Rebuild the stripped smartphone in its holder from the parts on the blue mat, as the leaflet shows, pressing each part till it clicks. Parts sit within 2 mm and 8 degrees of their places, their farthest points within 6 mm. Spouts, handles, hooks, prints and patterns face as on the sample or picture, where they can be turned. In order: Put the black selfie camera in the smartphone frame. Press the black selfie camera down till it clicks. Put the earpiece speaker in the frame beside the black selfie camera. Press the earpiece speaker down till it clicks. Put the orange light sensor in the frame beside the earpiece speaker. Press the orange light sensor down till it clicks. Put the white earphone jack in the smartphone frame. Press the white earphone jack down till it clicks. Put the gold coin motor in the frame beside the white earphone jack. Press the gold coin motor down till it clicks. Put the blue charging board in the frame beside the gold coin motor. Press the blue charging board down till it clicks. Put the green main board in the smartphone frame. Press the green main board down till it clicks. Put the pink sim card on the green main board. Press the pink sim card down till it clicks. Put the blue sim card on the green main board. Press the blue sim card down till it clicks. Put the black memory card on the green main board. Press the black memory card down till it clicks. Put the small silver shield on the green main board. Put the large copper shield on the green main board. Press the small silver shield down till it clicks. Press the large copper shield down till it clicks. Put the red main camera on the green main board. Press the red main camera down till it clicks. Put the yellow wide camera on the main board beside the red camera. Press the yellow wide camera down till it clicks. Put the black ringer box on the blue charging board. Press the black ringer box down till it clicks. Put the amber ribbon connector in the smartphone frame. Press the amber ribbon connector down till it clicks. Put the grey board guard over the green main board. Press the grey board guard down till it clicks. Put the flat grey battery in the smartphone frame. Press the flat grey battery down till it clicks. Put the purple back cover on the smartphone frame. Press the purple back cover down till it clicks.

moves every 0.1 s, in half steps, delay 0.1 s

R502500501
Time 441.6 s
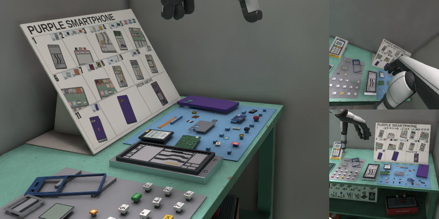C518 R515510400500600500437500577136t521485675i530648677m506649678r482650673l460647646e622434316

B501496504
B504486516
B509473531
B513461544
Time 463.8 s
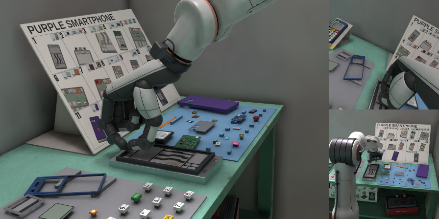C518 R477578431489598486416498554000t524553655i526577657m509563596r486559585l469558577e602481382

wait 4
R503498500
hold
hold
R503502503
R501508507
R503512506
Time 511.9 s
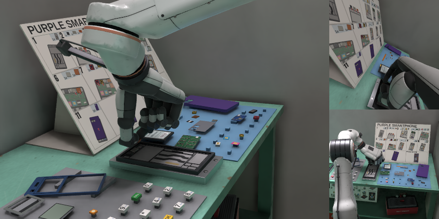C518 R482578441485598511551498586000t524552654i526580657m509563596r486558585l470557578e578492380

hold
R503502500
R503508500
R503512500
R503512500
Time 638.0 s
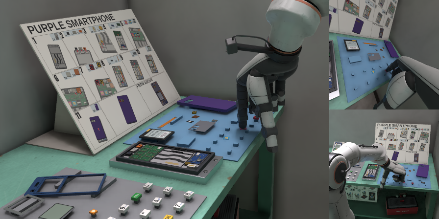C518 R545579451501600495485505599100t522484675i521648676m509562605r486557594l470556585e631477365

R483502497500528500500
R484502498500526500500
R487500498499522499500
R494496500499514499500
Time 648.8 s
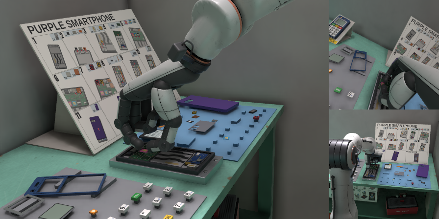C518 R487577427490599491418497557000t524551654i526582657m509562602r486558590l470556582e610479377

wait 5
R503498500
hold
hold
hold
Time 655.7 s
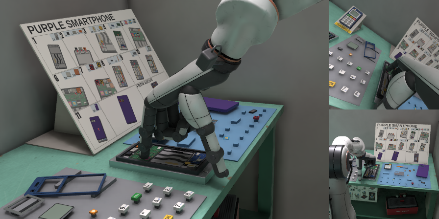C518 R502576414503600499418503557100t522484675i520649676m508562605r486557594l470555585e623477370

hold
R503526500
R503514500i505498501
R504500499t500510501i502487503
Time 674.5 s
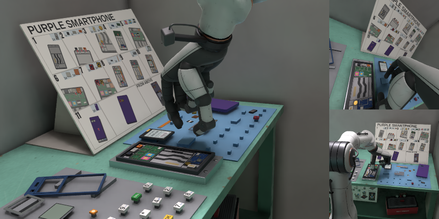C518 R509571442506600497457505590031t522529661i523601659m508561605r486557594l469555585e614478375

R505500537506532500500t502512495i501490499
R506498536507532502500t501507499i502489500
R506498536506534503500i501495500
R506498536506534503500t500502500i500495500m500501501
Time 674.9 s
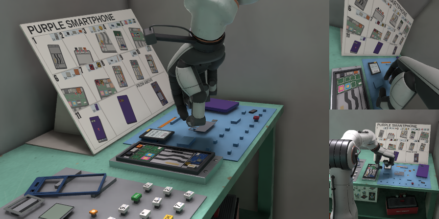C518 R509572450503600498481502598013t524541655i525589657m508561605r486557594l469555585e608479378

R506500536504534502500t500506500i500498500
R505500537506532503500t500502500
R505500537506532503500t500503500
R506500536504532502500t500500499i500497499
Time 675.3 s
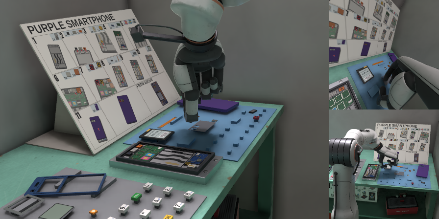C518 R510572459500600501507499600008t525545655i525587657m509562606r486557594l469555585e602481381

R506498536504532504500t501505497i501493497m500500497r500500497l501501497
R505500534504532504500t500500499i500499499m501500500r500499500l501500500
R506498536504534504500t500505498i500496498m500500498r500500498l501501498
R506500536504532504500t499500502i499503502m500500502r500500502l500500502
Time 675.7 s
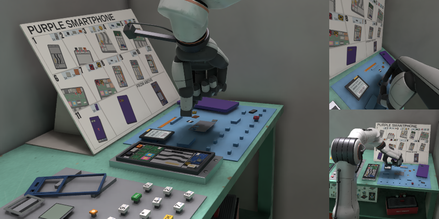C518 R511572467498600504532497595004t525547653i526584655m509562604r486557593l470555584e595484385

R505500537504532504500l500500501
R505502534504532504500
R506502536504532504500t500499500i500501500
R506504536504532504500
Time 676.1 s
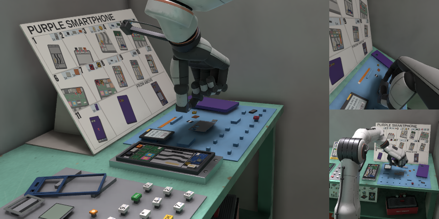C518 R512572474495600507552497585004t524548655i525585657m509562605r486557594l470555585e590487389

R505508537504532504500
R505514537504528504500
R506518533504524504500
R505520523503516503500
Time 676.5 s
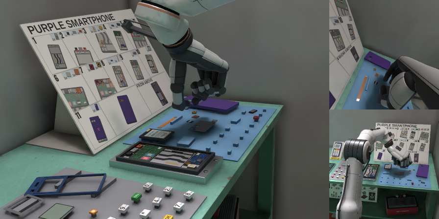C518 R513574482494599511571497571005t524548654i525586657m509562606r486557594l470555585e583492395

R501520513501508501500
R501512504501504501500
R501504501
hold
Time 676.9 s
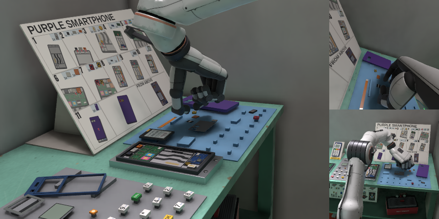C518 R513578486493599512577497564005t524548654i525586657m509562606r486557594l470555585e580495398

hold
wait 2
R500506503
R496516507
R496524507
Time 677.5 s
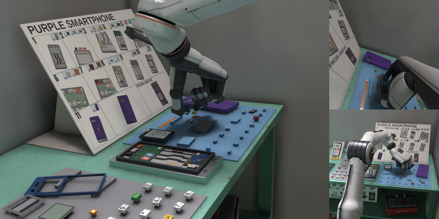C518 R513579486493599513577497564005t524548654i525586657m509562606r486557594l470555585e580496398

R497526506
R500522503
R500520500
R501510499
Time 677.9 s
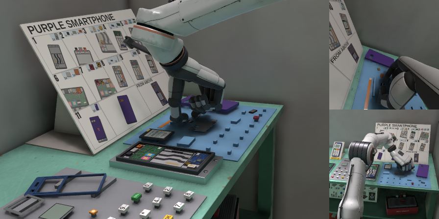C518 R512584488493599513577497564005t524548654i525586657m509562606r486557594l470555585e578498400

hold
Rt500499501
hold
Rt500502501i500498500
Rt500504501i500495500
hold
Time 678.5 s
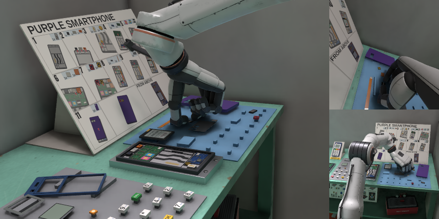C518 R512585488493599513577497564002t524550654i525584657m509562605r486557594l470555585e578498400

Rt500503501i501495500
Rt500502500i501495500
Rt500502500i501495500
Rt500498500i500499500
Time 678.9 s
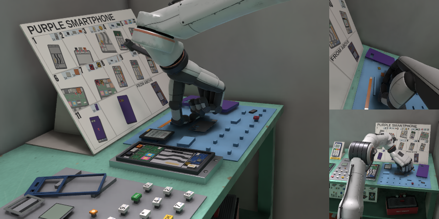C518 R512586488493599513577497564000t525553654i527578657m509561605r486557594l470555585e578498400

Rt500501500i500499499m500500498r500500498l500500498
Rm500500496r500500496l500501497
Rm500500496l501500496
Rm500500496r499501496l501501497
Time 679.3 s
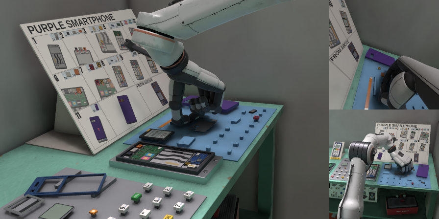C518 R512586488493599513577497564000t525553654i526578656m509562603r486557591l470556582e578498400

hold
hold
R501498499m500500499l500500499
R501494499i500499500
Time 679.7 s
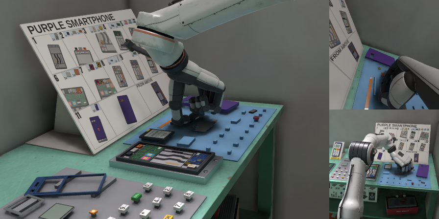C518 R512586488493599513577497564000t525553654i526578656m509562600r486558588l470557580e578498400

R501488501t500500501l501500500
R500478500m500500501r500500501l501500501
R497460491500498500500
R492446477500496500500
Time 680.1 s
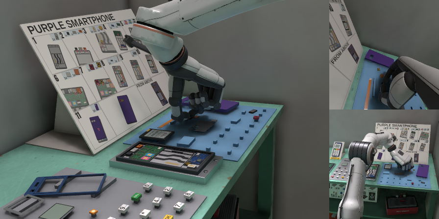C518 R511581487493599513576497564000t525553655i526578656m509562600r486558589l470557580e579497399

R483448453500492500500m500500501r500500501l500499501
R473462429500488500500t500500499
R468480412499488499500m500500501
R470492410499488499500
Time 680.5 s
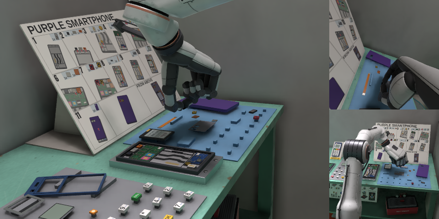C518 R506573473492599512571497570000t524553654i526578656m509562601r486558590l469556581e581493392

R467498410500486500500
R468500409500486500500
R467500407499488501500m500500501
R469500410497488500500
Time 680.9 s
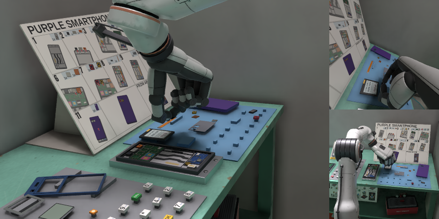C518 R498573453491599512564496577000t524553654i526578656m509561601r486558590l469556581e582490384

R471502414497488500500
R475506424499488501500
R480514442499492501500r500500501
R484518457497494500500
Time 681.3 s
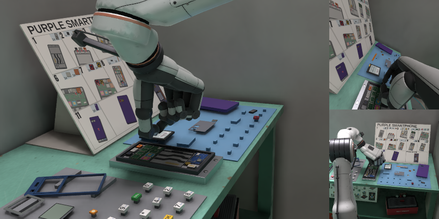C518 R492574436490599511558496582000t524553654i526578656m509561602r486558590l469556581e582489378

R492518477
R499514490
hold
hold
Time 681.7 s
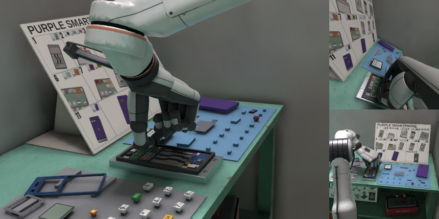C518 R491578433491599510556497582000t524553654i526578656m509561602r486558591l469556581e580490377

hold
hold
hold
R501504501
R503510503
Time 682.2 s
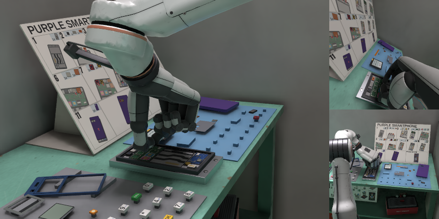C518 R490578433490599510556497583000t524553654i526578656m509561602r486558591l469556581e581490377

R503514503
R503512500
hold
hold
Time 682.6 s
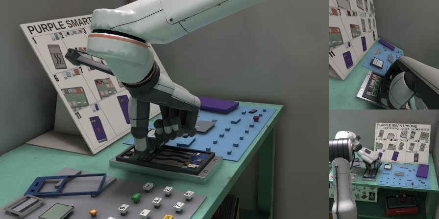C518 R491581433491599510556497583000t524553654i526578656m509561602r486558591l469556581e580490378

hold
Rl501500501
Ri500501500m500500501r500500501
Rt500498500i499504500m499500503r500500502l501500502
Ri499505500r500500503l500500503
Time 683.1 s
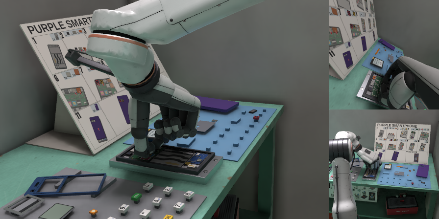C518 R491581433490599510556497583000t524552654i526579656m509561603r486558592l470556582e580490378

Rt500497500i499505500m500501503
Ri499504500
hold
hold
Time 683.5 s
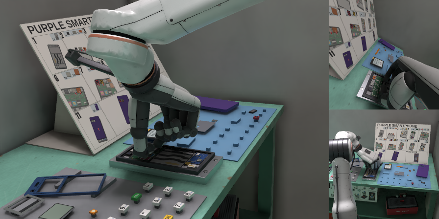C518 R491581433490599510556497583002t524550654i525584656m509562606r486558594l469556585e580490378

Rt500500501
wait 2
Rt500505500
hold
Rt500505500
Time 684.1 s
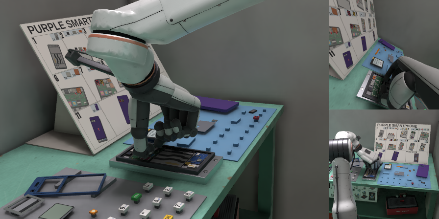C518 R491581433490599510556497583000t524552655i525585656m509562606r486558594l469556585e580490378

Rt500503500
Rt500503500
Rt500503500
Rt500503500
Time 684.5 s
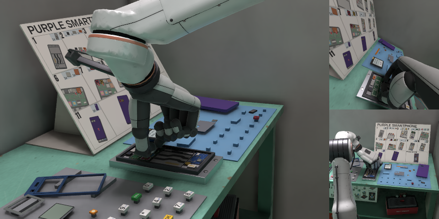C518 R491581433490599510556497583000t524557655i525585656m509562606r486558594l469556585e580490378

Rt500499499i500499500
Rt500499499m500500497r500500498l501500498
Rt500499499i500498499m500500496r500500496l501500497
Rm500500496r500500496l501500496
Ri500499500m500499497r500500497l500501497
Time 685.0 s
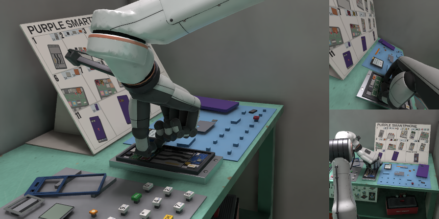C518 R491581433490599510556497583000t524557654i526583656m509562602r486558591l470556583e580490378

hold
hold
hold
Rr500500499
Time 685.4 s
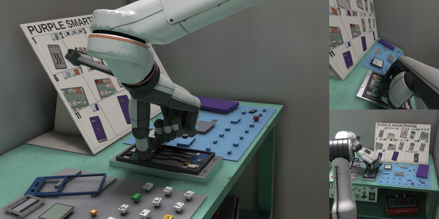C518 R491581433490599510556497583000t524557654i526583656m509561600r486558589l470557580e580490378

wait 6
R501496501
R501492501
R503486500
R503482500
R503484500
